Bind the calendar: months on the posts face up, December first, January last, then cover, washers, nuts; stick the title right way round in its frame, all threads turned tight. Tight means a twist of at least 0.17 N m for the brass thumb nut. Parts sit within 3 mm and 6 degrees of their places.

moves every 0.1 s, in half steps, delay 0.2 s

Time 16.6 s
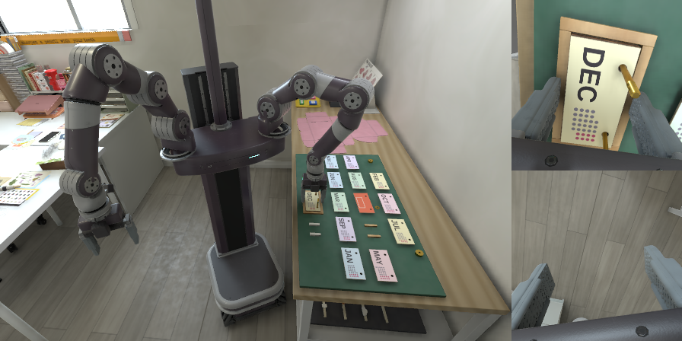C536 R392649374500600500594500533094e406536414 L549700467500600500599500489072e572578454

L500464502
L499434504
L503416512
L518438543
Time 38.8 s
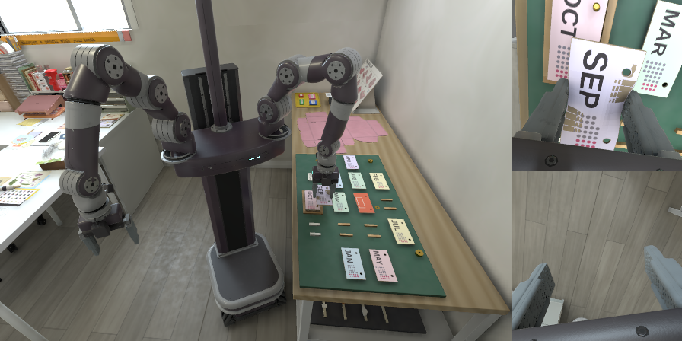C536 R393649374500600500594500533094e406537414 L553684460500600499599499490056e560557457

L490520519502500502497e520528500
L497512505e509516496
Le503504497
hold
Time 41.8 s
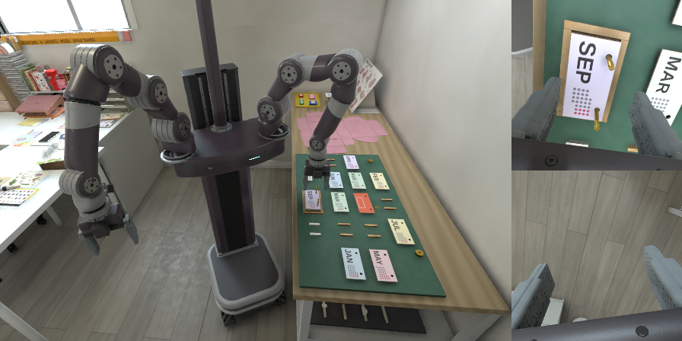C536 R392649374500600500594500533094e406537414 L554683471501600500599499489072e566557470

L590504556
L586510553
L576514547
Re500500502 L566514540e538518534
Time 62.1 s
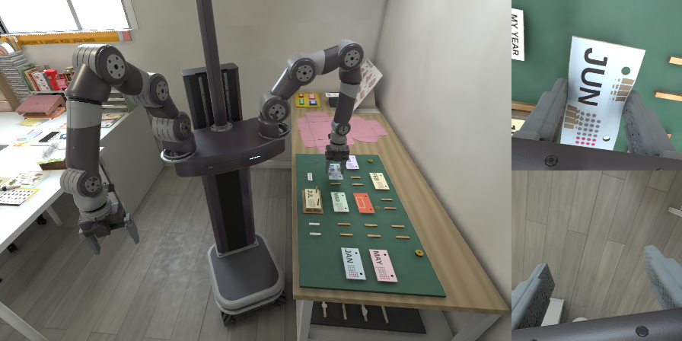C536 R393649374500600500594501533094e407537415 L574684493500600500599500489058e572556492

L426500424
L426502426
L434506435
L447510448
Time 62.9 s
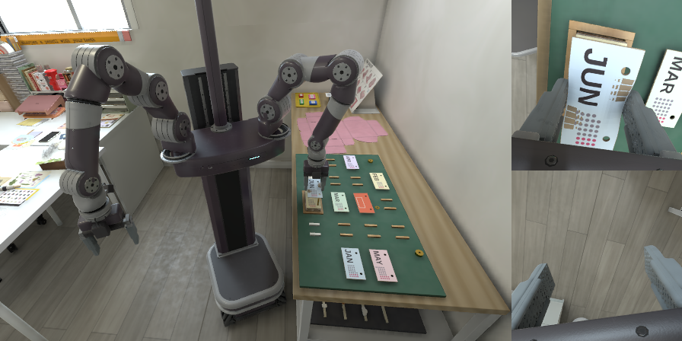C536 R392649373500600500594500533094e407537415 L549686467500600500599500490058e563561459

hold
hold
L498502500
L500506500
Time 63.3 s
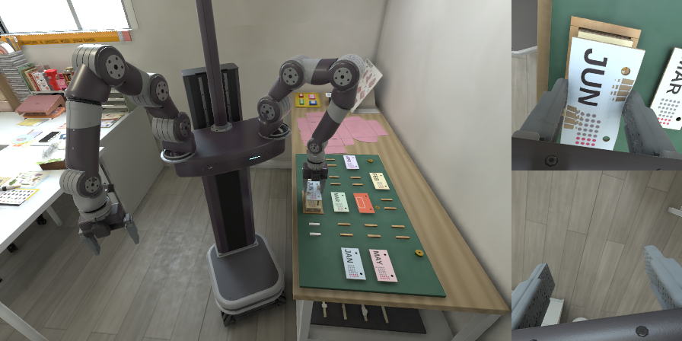C536 R393649374500600500594500533094e407537415 L548687467500600500599500489058e564562459

L502512500
L500516502
L498522502
L500526502
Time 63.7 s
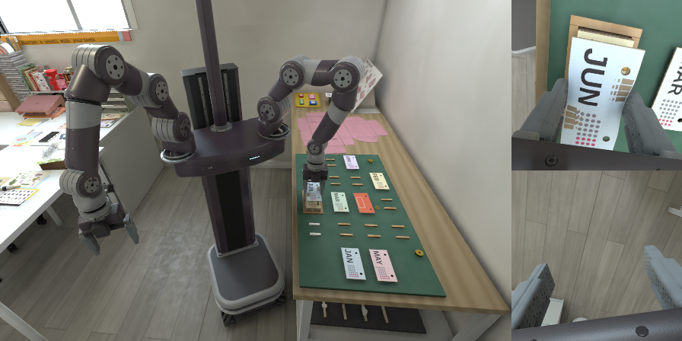C536 R393649374500600500594500533094e407537415 L549689467500600500599500489058e565565458

L500524502
L500518502500500500514
hold
hold
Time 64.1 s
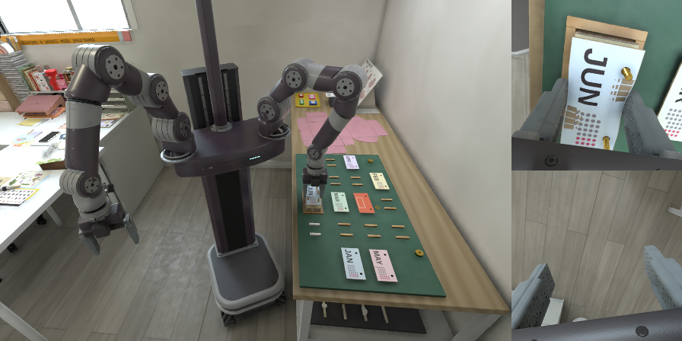C536 R393649374500600500594500533094e407537415 L549694467500600500599500490059e567571457

L498500500
hold
hold
L500498502
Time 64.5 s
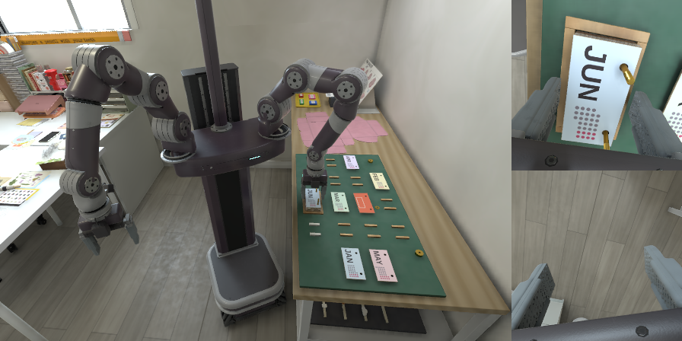C536 R393649374500600500594500533094e407537415 L548695467500600500599500489072e567571456

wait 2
L498484502
L500466500
L506446490
L512436479
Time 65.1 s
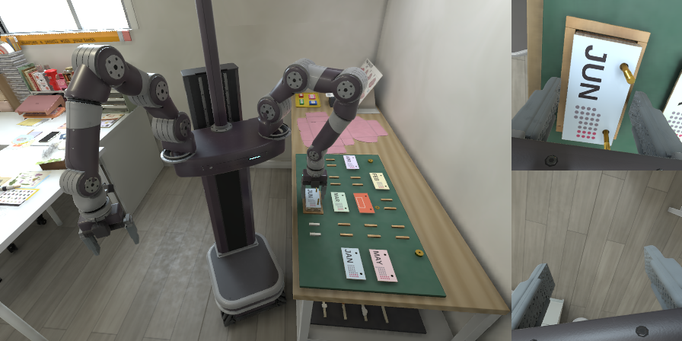C536 R393649374500600500594500533094e407537415 L549693467500600500599500490072e566567457

L528456451
L544484422
L552498412
L554498412
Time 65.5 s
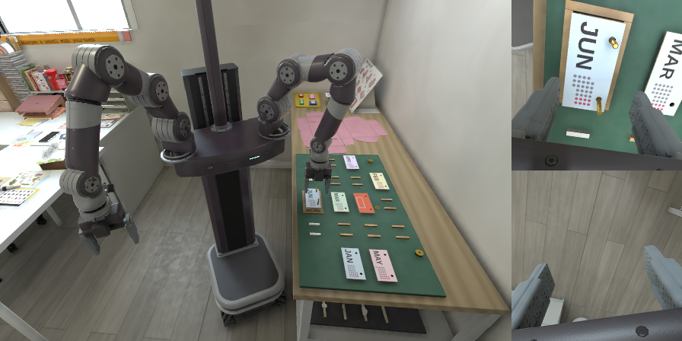C536 R392649374500600500594500533094e407537415 L553683459500600500599500490072e558556454

L552498412498500500500
L551500415
L551504415
L550510413
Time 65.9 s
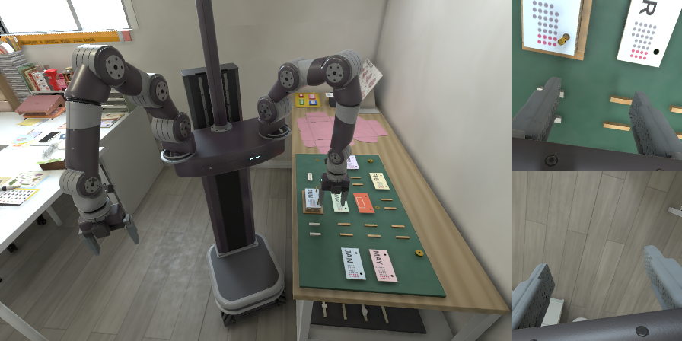C536 R393649373500600500594500533094e407537415 L565683439500600500599500490072e557557446

L549512415
L551512415
L551514417
L549514417
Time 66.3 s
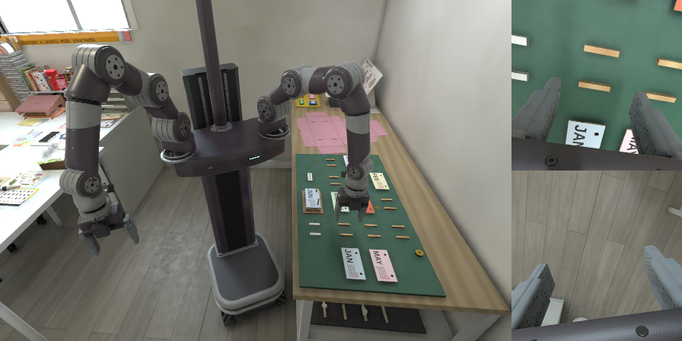C536 R393649374500600500594500533094e407537415 L576686420500600501599500490072e558565439

L549514415
L547512418
L542510429
L534510443496500499500
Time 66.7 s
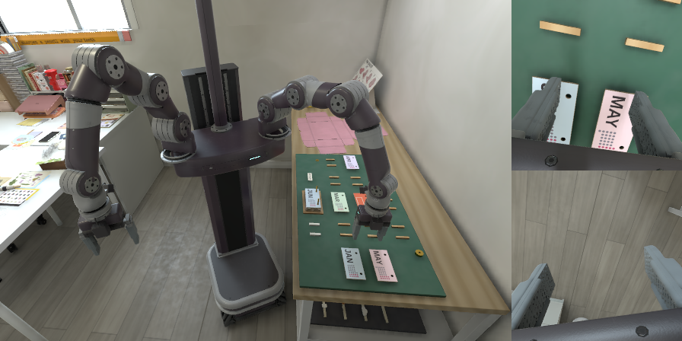C536 R393649374500600500594500533094e407537415 L587689401500600501599500490072e560578432

L524506462
L516502478
L506500490
hold
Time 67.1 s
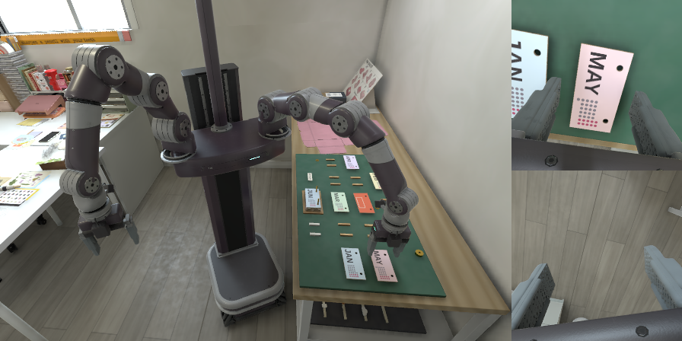C536 R393649374500600500594500533094e407537415 L594691389500600500599500490072e561588430

L500500502
hold
L500500502
L498506500
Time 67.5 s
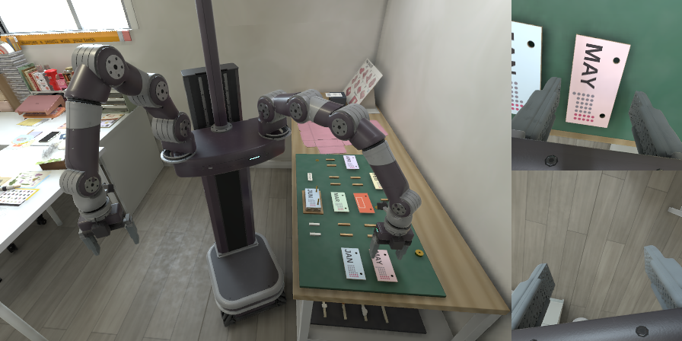C536 R393649374500600500594500533094e407537415 L594692388501600500599499490072e561588430

L498514498
L499526496500500502500
L499536496
L498532498
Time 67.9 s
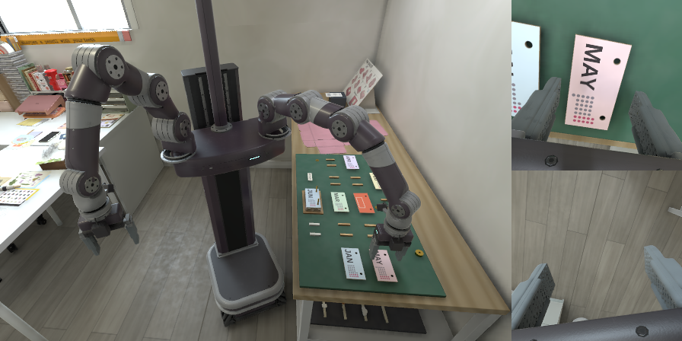C536 R393649374500600500594500533094e407537415 L594694388500600500599500490072e562592429

L498524498
L500512500
L498504502500500498486
L500498500
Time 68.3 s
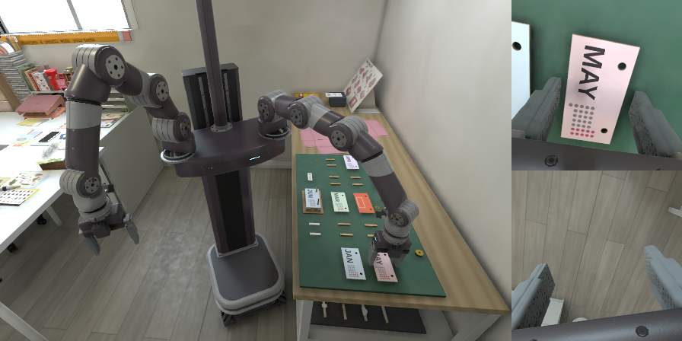C536 R393649374500600500594500533094e407537415 L594701387499600500599501490072e562598429

hold
L500498500
hold
hold
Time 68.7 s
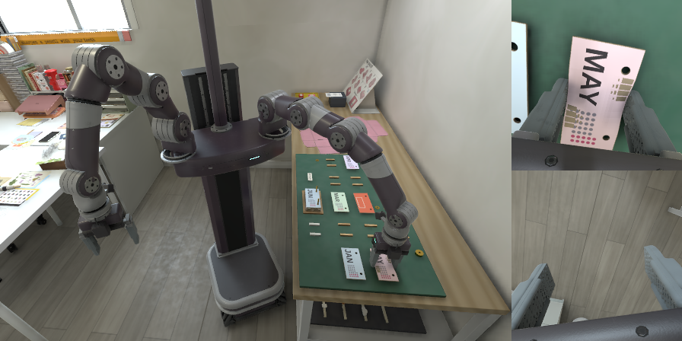C536 R393649374500600500594500533094e407537415 L594701387500600500599500490058e561598429

L498496502
L497482505
L494466510
L480458537
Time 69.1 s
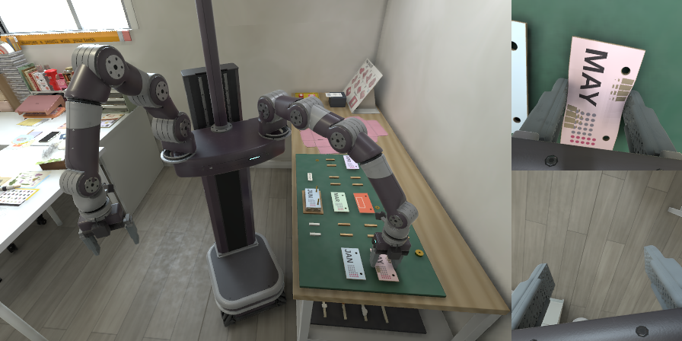C536 R393649374500600500594500533094e407537415 L594701387500600500599500490058e561597429

L464458568
L452464587
L446472596
L446478596
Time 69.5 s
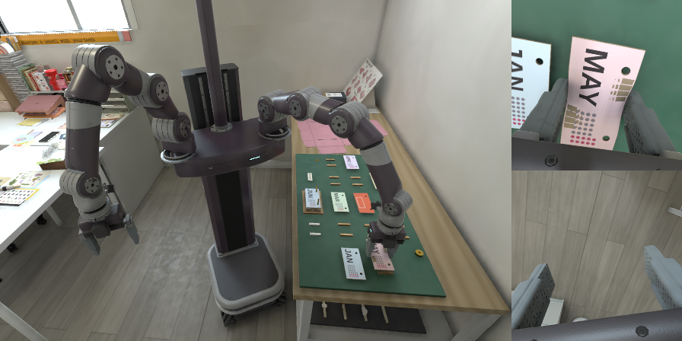C536 R393649374500600500594500533094e407537415 L588692397501600499599499490058e560578433

L446480596
Re500500500 L446480598e496444530
L446480598
L446482598
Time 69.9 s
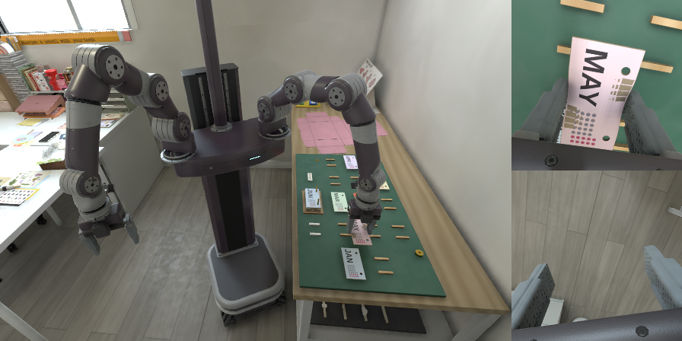C536 R393649374500600500594500533094e407537415 L577687417501600499599499490058e558564440

L446484598
L445490601502500500500
L445496601
L444500599
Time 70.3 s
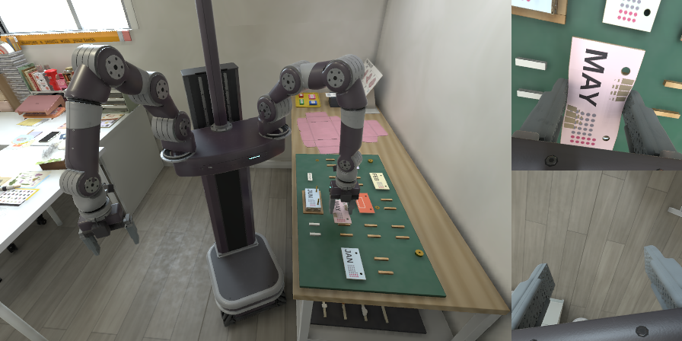C536 R393649374500600500594500533094e407537415 L565683438501600499599499490058e557556448

Re500500502 L444502599502500502500e523506532
L452506587
L462510570
L476516546
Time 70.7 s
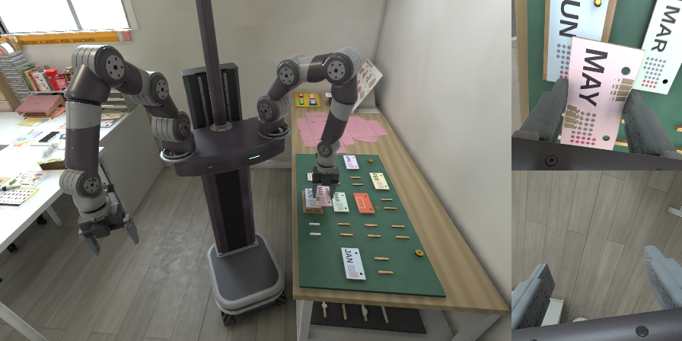C536 R392649374500600500594500533094e407537415 L553683459500600499599500490058e561557456

L489518523
L497512507
hold
hold
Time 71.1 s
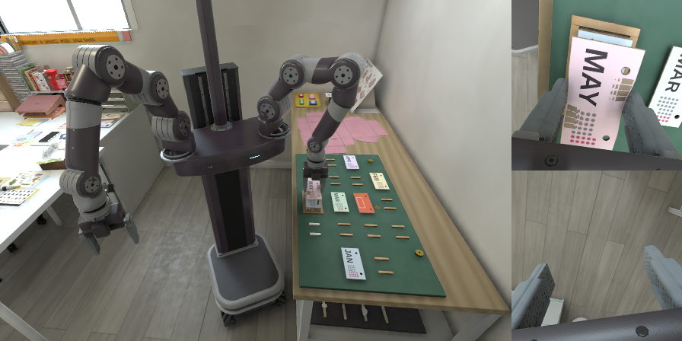C536 R393649374500600500594500533094e407537415 L548687467500600499599500490058e565562458

hold
L500502502
L502506500
L502510500
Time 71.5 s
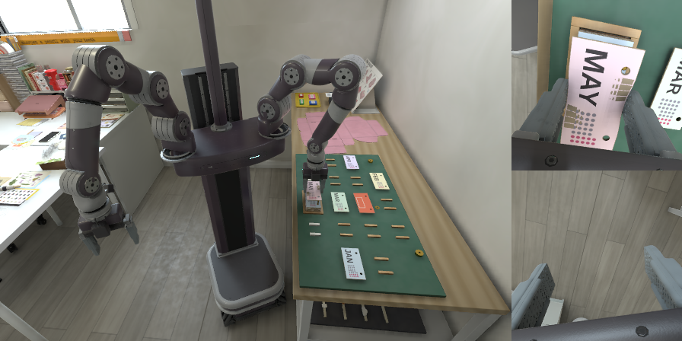C536 R393649374500600500594500533094e407537415 L548687467500600500599500490058e565562458

L500514500
L498522502
L498526502
L500522502
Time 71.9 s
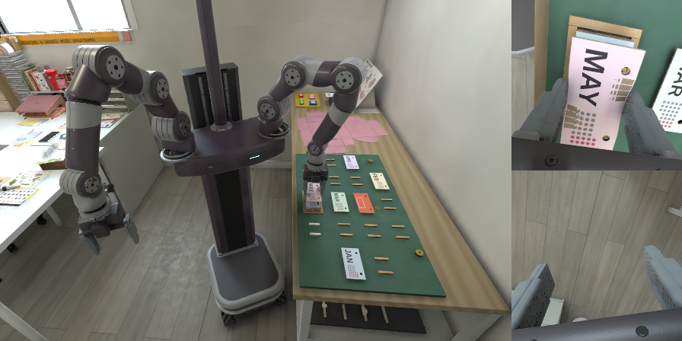C536 R393649374500600500594500533094e407537415 L549690467500600500599500490058e566567457

L500516502500500500514
hold
hold
hold
